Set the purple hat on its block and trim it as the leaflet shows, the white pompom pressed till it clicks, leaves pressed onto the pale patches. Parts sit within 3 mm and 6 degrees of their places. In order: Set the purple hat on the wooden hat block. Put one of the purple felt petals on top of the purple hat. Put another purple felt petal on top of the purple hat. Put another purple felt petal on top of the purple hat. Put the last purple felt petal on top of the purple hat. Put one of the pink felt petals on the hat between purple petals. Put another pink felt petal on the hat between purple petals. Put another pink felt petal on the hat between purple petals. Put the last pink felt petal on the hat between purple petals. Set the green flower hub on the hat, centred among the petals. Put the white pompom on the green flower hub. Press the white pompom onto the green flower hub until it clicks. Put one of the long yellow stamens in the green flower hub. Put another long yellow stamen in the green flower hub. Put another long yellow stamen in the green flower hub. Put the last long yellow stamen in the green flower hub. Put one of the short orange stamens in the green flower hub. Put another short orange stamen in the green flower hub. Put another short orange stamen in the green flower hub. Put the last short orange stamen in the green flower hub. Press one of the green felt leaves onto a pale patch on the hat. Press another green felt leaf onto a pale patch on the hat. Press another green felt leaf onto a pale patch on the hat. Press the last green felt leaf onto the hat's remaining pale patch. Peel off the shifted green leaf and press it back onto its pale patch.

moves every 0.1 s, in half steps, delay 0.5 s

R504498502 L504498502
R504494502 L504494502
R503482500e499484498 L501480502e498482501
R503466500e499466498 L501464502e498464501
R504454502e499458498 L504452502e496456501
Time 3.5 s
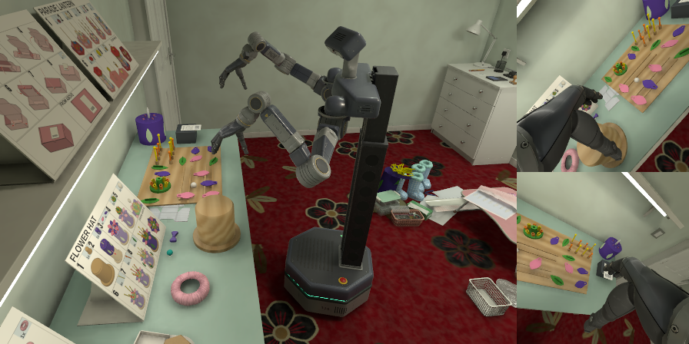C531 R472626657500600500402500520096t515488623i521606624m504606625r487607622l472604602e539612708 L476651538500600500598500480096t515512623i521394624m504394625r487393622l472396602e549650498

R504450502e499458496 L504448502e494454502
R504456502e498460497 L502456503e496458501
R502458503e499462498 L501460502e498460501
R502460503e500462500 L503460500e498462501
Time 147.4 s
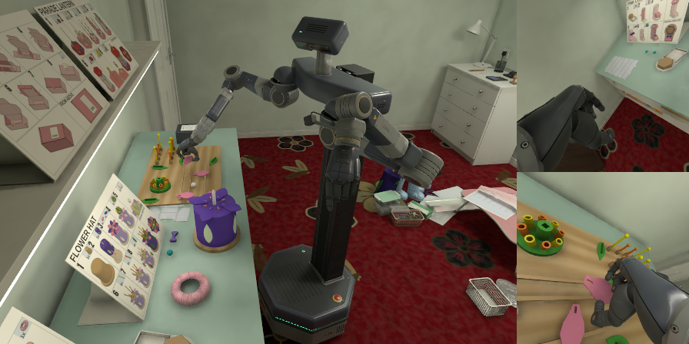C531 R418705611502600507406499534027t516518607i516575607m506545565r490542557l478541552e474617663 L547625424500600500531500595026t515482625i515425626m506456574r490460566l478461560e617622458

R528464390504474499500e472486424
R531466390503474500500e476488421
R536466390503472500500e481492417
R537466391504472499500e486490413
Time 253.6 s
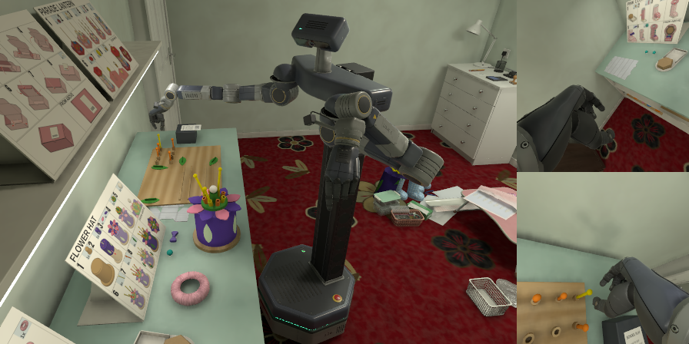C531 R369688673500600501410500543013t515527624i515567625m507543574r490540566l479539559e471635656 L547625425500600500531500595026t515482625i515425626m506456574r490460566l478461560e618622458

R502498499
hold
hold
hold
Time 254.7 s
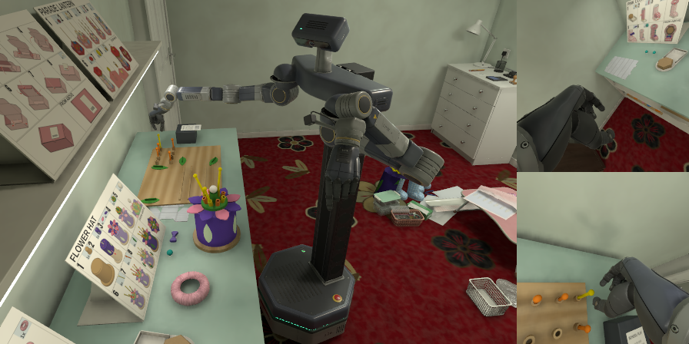C531 R368692672500600501410499543013t515527624i515567625m507543574r490540566l479539559e470637654 L547625425500600500531500595026t515482625i515425626m506456574r490460566l478461560e618622458

Rt499504500i500495500
Rt499504500i500495500
Ri501495500
Rt500504500i501495500
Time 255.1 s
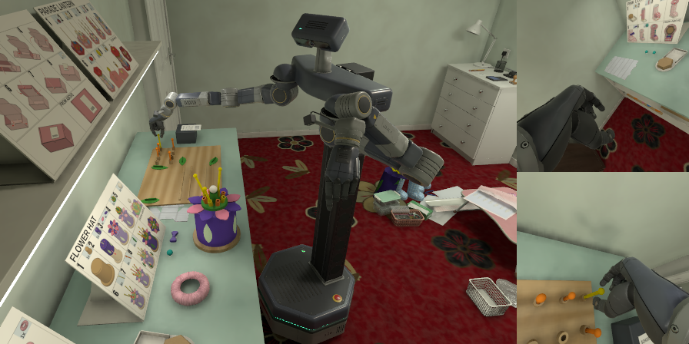C531 R367699671500600501410499543012t516528624i515566625m507543574r490540566l479539559e469639651 L547625424500600500531500595026t515482625i515425626m506456574r490460566l478461560e618622458

Rt500504500i500495500
Rt500504500i500495500
Rt500504500i500494500
Rt501502499i501496499
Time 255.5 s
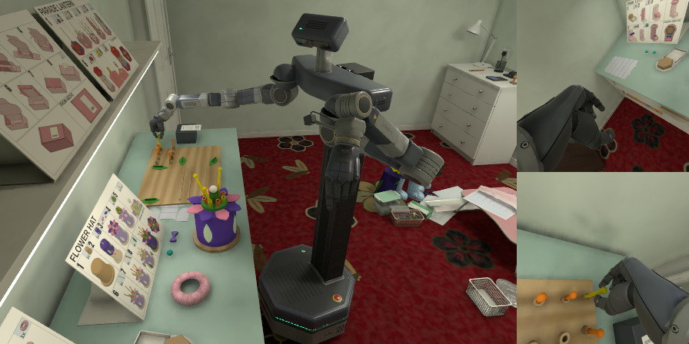C531 R367700671500600501410499543005t515533624i515561626m507543574r490540566l479539559e469640651 L547625424500600500531500595026t515482625i515425626m506456574r490460566l478461560e618622458

Rt501507498i501493497m500500498r500500498l500500498
Rt501507497m500500497r500500497l501500497
R503496500t501510497i501492497m500500497
R503484500m500500497r500500497l501501498
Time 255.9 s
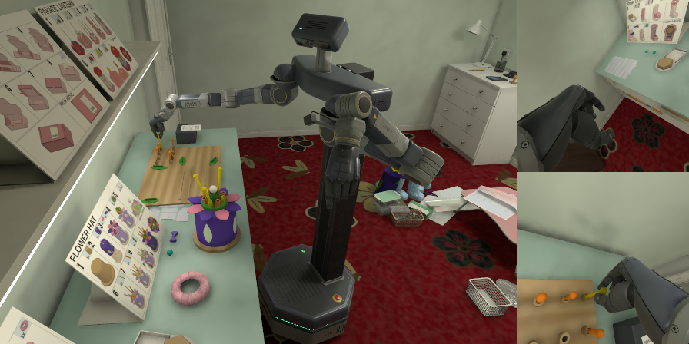C531 R367700671500600501410499543000t515536625i516556626m507543574r490540566l479539559e469640651 L547625424500600500531500595026t515482625i515425626m506456574r490460566l478461560e618622458

R503472500t500508498m500500497r500500497l500500498
R503468498m500500497l500500498
R505464496500498500500t501507498m500500497r500500497l500500498
R516458481500490500500
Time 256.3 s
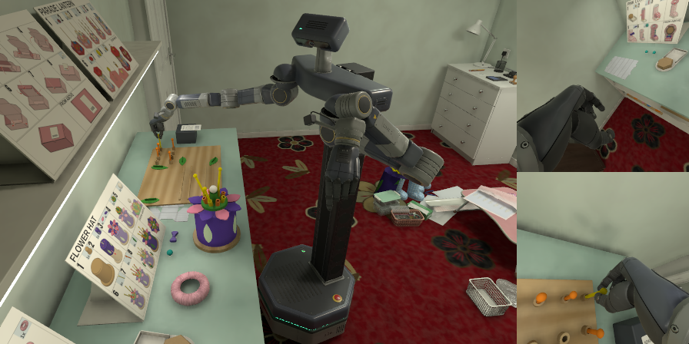C531 R367700671500600501410499543000t515537624i516555625m507544571r490540563l479539557e469640651 L547625424500600500531500595026t515482625i515425626m506456574r490460566l478461560e618622458

R529450459502482499500m500500497r499501498l500501498e533496548
R548444437502474496500
R561440418502468496500
R567440406502464496500m500501499r500501499
